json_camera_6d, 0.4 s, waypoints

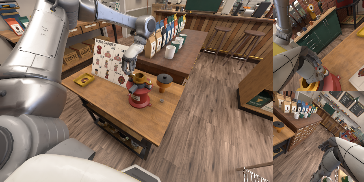R 499 17 125, 0 70 71, 42 -65 64, 104, tips 9 -10 133, 25 112 135, 7 113 135, -11 113 131. L -37 -119 571, 0 70 72, 66 -54 52, 28, tips 15 -28 134, 26 -73 135, 7 -73 136, -11 -43 71. Base. Head 25 45. Camera 545, 0 -70 -71
{"right": {"position": [0.499, 0.017, 0.125], "rotation": [-0.908, -0.299, 0.293, 0.418, -0.647, 0.637], "gripper": 0.104, "thumb": [0.009, -0.010, 0.133], "index": [0.025, 0.112, 0.135], "middle": [0.007, 0.113, 0.135], "ring": [-0.011, 0.113, 0.131]}, "left": {"position": [-0.037, -0.119, 0.571], "rotation": [-0.755, -0.469, 0.458, 0.656, -0.545, 0.523], "gripper": 0.028, "thumb": [0.015, -0.028, 0.134], "index": [0.026, -0.073, 0.135], "middle": [0.007, -0.073, 0.136], "ring": [-0.011, -0.043, 0.071]}, "base": [0.000, 0.000, 0.000], "head": [0.433, 0.791]}

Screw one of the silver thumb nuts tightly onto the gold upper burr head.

{"right": {"position": [0.499, 0.017, 0.125], "rotation": [-0.908, -0.298, 0.294, 0.418, -0.648, 0.637], "gripper": 0.104, "thumb": [0.009, -0.010, 0.133], "index": [0.025, 0.112, 0.135], "middle": [0.007, 0.113, 0.135], "ring": [-0.011, 0.113, 0.131]}, "left": {"position": [-0.040, -0.119, 0.571], "rotation": [-0.975, 0.160, -0.152, -0.221, -0.697, 0.682], "gripper": 0.028, "thumb": [0.015, -0.028, 0.134], "index": [0.026, -0.072, 0.135], "middle": [0.007, -0.072, 0.135], "ring": [-0.011, -0.044, 0.071]}, "base": [0.000, 0.000, 0.000], "head": [0.433, 0.791]}
